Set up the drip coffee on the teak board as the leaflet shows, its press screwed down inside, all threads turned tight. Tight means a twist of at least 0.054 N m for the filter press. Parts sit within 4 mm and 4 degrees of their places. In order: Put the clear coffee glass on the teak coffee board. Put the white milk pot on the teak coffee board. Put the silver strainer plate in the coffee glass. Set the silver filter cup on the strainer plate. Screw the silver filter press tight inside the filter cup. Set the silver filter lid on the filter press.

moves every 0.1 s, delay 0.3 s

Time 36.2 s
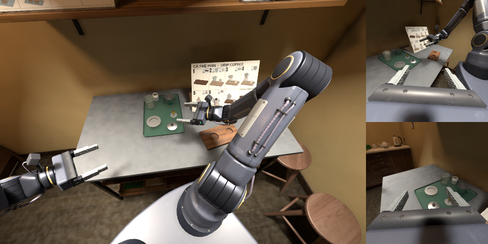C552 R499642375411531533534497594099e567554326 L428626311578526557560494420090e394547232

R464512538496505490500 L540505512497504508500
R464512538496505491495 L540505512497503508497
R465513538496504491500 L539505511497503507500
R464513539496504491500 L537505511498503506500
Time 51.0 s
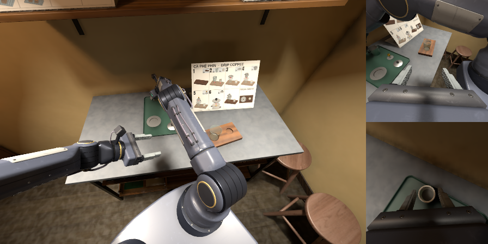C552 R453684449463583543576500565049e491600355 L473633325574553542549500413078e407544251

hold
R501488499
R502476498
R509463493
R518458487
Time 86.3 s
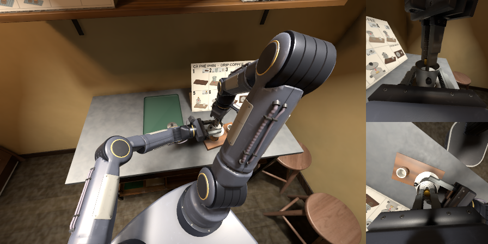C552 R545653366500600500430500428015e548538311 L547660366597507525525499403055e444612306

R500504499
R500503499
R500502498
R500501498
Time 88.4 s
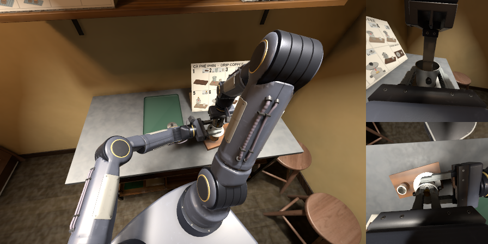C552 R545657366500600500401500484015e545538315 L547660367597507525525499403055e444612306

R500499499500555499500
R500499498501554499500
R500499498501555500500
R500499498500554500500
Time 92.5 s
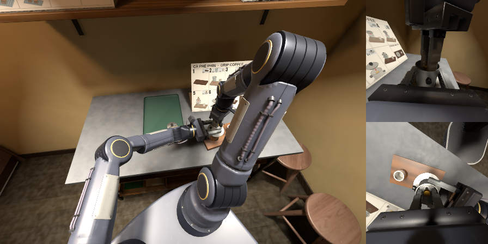C552 R545657365500600498433499425023e547539315 L547660366597507525525499403055e444612306

R500499499500444500500
R500499499501445500500
R500499498500444501500
R500499498500444501500
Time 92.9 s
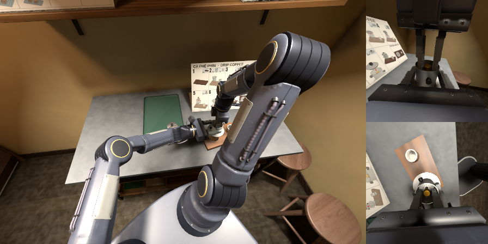C552 R545657366500600498499498400023e549539315 L547660366597507525525499403055e444612306

R500499499500445501500
R500499499500454500500
R500499499501465500487
R499499499501480500500
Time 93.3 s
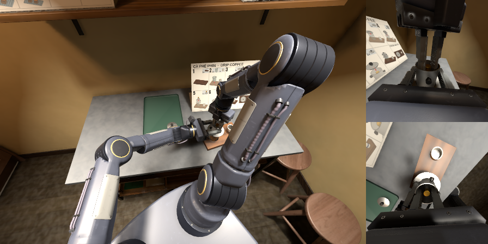C552 R545657366500600499572499430023e551540314 L547660366597507525525499403055e444612306

hold
R500499499
hold
hold
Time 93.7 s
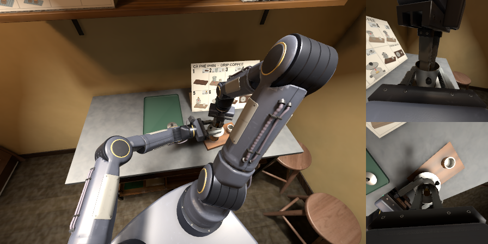C552 R545657366501600499597499476016e552540314 L547660366597507525525499403055e444612306

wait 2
R500499499501513500500
R500499499501527500500
R500499499501541500500
R500499499500550500500
R500499499500554499500
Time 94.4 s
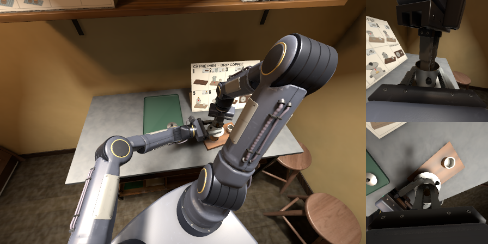C552 R545657366501600500595499469016e552540314 L547660366597507525525499403055e444612306

R500499499500556499500
R500499498501555499500
R500499498501556499500
R500499498501557500500
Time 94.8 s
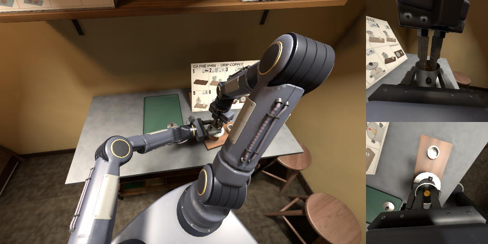C552 R545657366501600499554499416016e550540314 L547660366597507525525499403055e445612306

R500499499500557500500
R500499499500555500500
R500499498500555499500
R500499498500556499500
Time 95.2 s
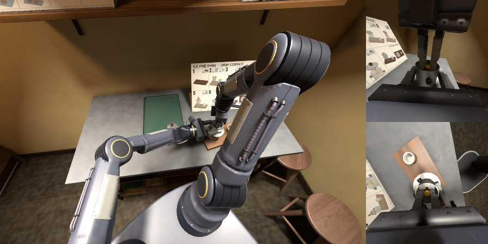C552 R545657366501600500476500403016e549539314 L547660366597507525525499403055e444612306

R500499498500556499500
R500499498501557499500
R500499498501555500500
R500500498500556500500
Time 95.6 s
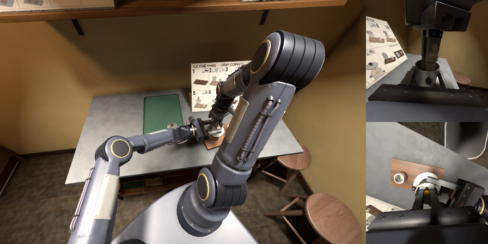C552 R545657366501600499419500442016e546539315 L547660366597507525525499403055e444612306

R500500498500556500500
R500500498500556499500
R500500498500557499500
R500500498500557499500
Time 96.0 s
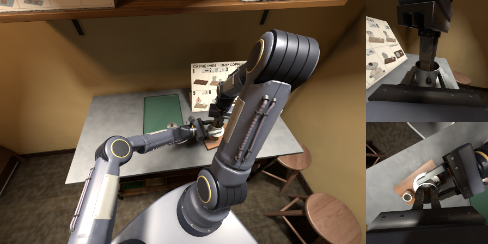C552 R545657366501600499404501530016e544538315 L547660366597507525525499403055e444612306

R500500498500557500500
R499500498500556500500
R499500498500555499500
R499500498500557499500
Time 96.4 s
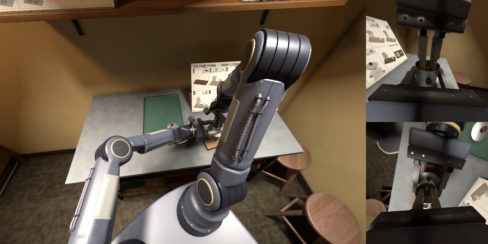C552 R545657366501600499456501590016e541538316 L547660366597507525525499403055e445612306

R500500499500556500500
R500500499501557500500
R500500499501555499500e488500503
R500500498500546499500
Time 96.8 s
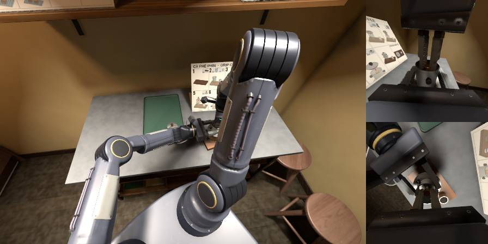C552 R545657366500600499535501594016e537538317 L547660366597507525525499403055e444612306

R500499499500535499510
R500499499500519499508
hold
R500499498500501500500
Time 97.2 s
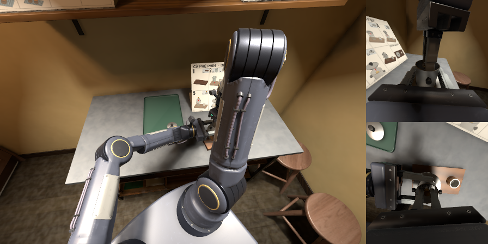C552 R545657366500600500590500543016e532538318 L547660367597507525525499403055e445612306

hold
hold
hold
R499499499500487500500
R499499499500473500500
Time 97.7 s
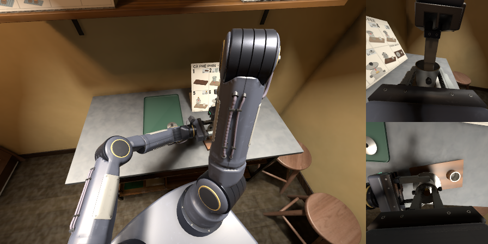C552 R545658365500600499596500527024e530538318 L547660366597507525525499403055e444612306

R500499499500459500500
R500499499500450501500
R500499499500445501500
R500498499500445501500
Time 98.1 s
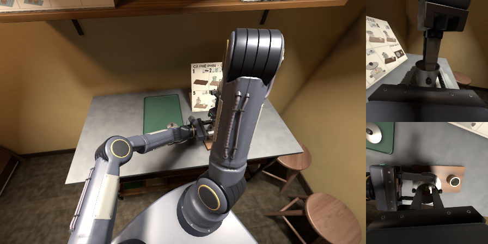C552 R545658366501600499586500551024e532538318 L547660366597507525525499403055e445612306

R500498498500445500500
R500499498500444500500
R499499498500445501500
R499499499500443501500
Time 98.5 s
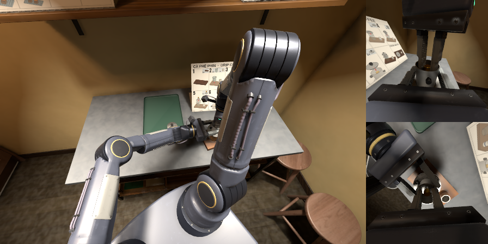C552 R545657366500600499524501597024e537538317 L547660366597507525525499403055e444612306

R500499499500444500500
R500499499500443500500
R500499499500444500500
R500499499500444501500
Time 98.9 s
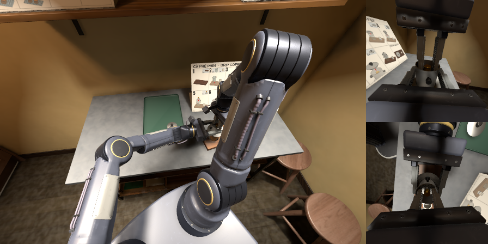C552 R545657366500600499446501584024e542538316 L547660366597507525525499403055e444612306

R500499498500445501500
R500499498500445500500
R500499498500445500500
R500499499500445500500
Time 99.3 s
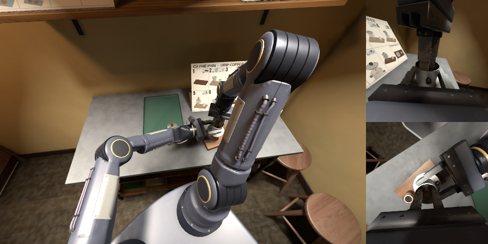C552 R545657366500600499402500518024e545538315 L547660366597507525525499403055e444612306

R500499499500443500500
R499499499500444500500
R499499499500445500500
R500499499500444500500
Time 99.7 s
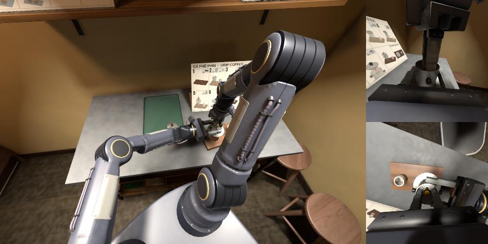C552 R545657366500600499420500440024e547539315 L547660366597507525525499403055e444612306

R500499498500444500500
R500499498500444501500
R500499499500445501500
R500499499500444500500
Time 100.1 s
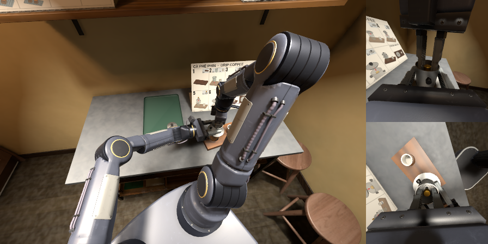C552 R545657366501600499489499401024e549539315 L547660366597507525525499403055e444612306

R500499499500443500500
R499499499500446500500
R500499499500455500500
R500499498500466500487
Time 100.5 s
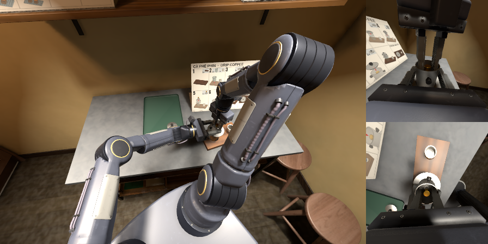C552 R545657366501600499556499417024e551540314 L547660366597507525525499403055e444612306

R500499499500481500500
hold
hold
hold
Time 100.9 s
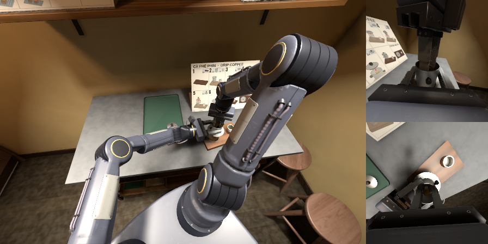C552 R545657365501600499596499473024e552540314 L547660366597507525525499403055e444612306

hold
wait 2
R500500498501512500500
R500500498501526500500
R500500498501540500500
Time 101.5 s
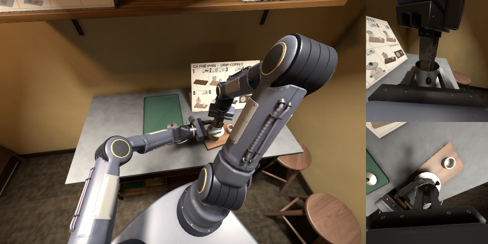C552 R545657366501600499597499475016e552540314 L547660366597507525525499403055e444612306

R500500499500549500500
R500500499500555500500
R500500498501555499500
R500500498501555499500
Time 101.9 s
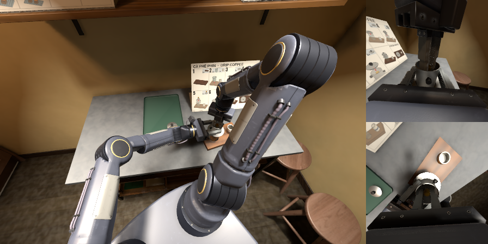C552 R545657366501600500583499445016e552540314 L547660366597507525525499403055e445612306

R500500498500555500500
R500500499500556500500
R500500498501556499500
R500500498501555499500
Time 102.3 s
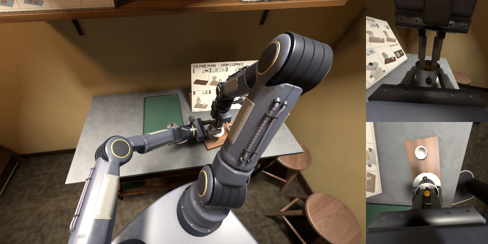C552 R545657366501600500519500402016e550539314 L547660366597507525525500403055e445612306

R500500498501554500500
R500500499500554500500
R500500498500555500500
R500500498501555499500
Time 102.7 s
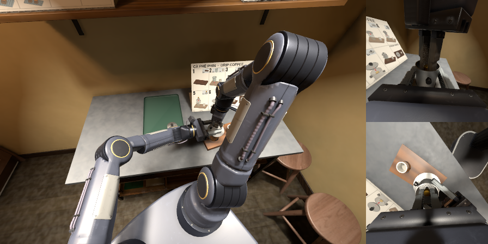C552 R545657366502600500441501419016e548539315 L547660366597507525525500403055e444612306

R500500498501555499500
R500500498500555499500
R500500498500556500500
R500500498500555500500
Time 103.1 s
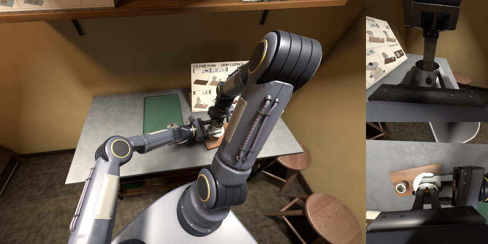C552 R545658366501600499401501485016e545539315 L547660366597507525525499403055e444612306

R500500498500556499500
R500500498500556499500
R500500498500555499500
R500500498501555499500
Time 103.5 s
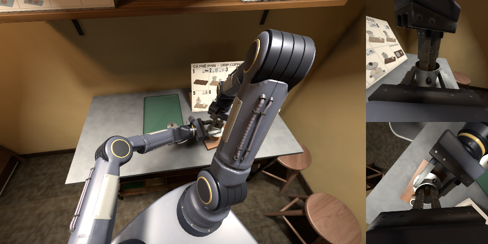C552 R545658366500600499420501561016e543538316 L547660366597507525525499403055e445612306

R500500498501555499500
R500500498500555500500
R500500499500555500500
R500500499500556499500e489501504
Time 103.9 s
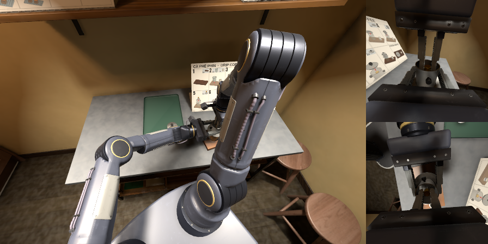C552 R545658366500600499489501599016e539538317 L547660366597507525525499403055e445612306

R499500498500554499500
R500500498501545499500
R500500499501533500510
R500500499500519500508
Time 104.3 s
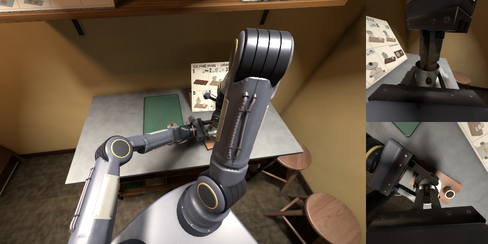C552 R545658366500600499556501583016e535538318 L547660366597507525525499403055e445612306

R500499499500507500500
hold
hold
hold
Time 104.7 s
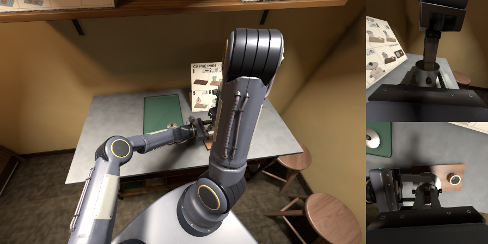C552 R545658366500600500593500536016e531538318 L547660366597507525525499403055e445612306

hold
hold
R499499498500488500500
R499499498500474500500
R500499499500461500500
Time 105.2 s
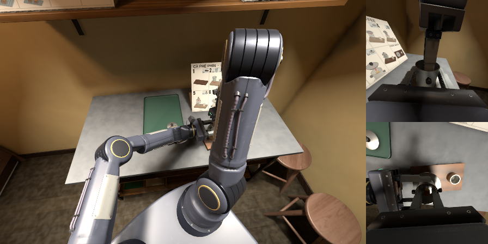C552 R545658366500600500594500535024e531538318 L547660367597507525525499403055e444612306

R500499499500453500500
R500499499500447500500
R500499498501447500500
R500499498501446500500
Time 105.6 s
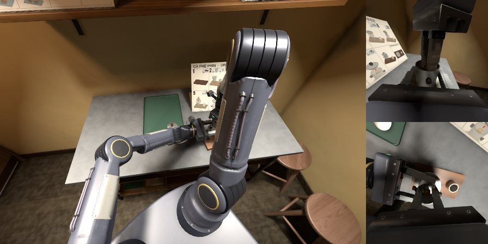C552 R545658366500600499571500571024e534538318 L547660366597507525525499403055e444612306

R500499499500446500500
R500499499500448500500
R499499499500447501500
R499499499500447500500
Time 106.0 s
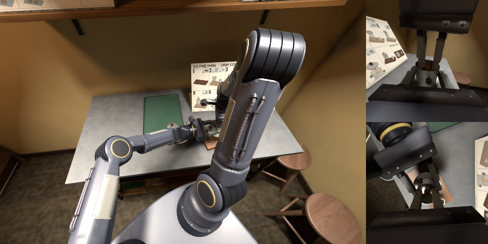C552 R545658366500600500501500600024e539538316 L547660366597507525525499403055e444612306

R500499499500447500500
R500499498500446500500
R500499498500447500500
R500499498500447500500
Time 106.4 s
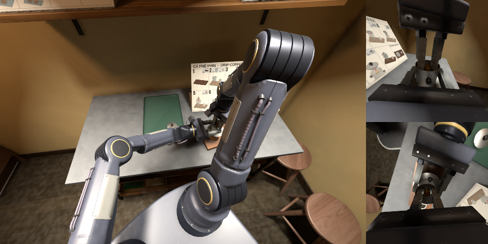C552 R545658366500600500430500572024e542538316 L547660366597507525525499403055e444612306

R500499499500447500500
R500499499500446500500
R500499499500447500500
R500499499500447500500
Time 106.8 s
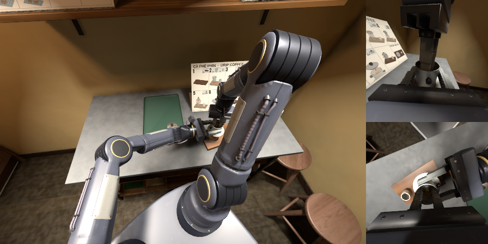C552 R545658365500600500400500502024e545539315 L547660366597507525525499403055e444612306

R500499499500447500500
R499499498500447500500
R499499498500446500500
R500499498500446501500
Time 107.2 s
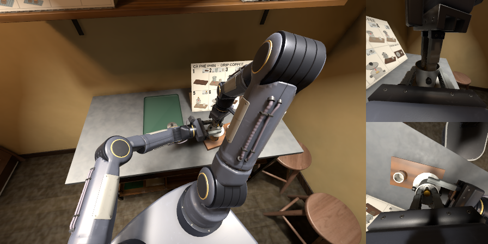C552 R545658366500600499427499431024e547539315 L547660366597507525525499403055e444612306

R500499499500447501500
R500499499500447500500
R500499499501447500500
R500499498501447500500
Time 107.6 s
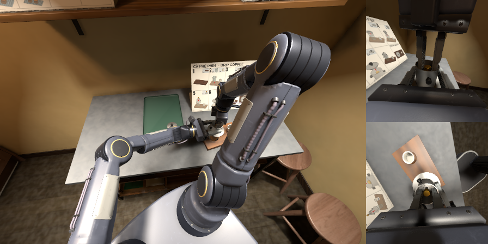C552 R545658366500600499497499400024e549539315 L547660366597507525525499403055e444612306

R500499498500448500500
R500499499500457500500
R500499499500467500487
R500499499500482500500
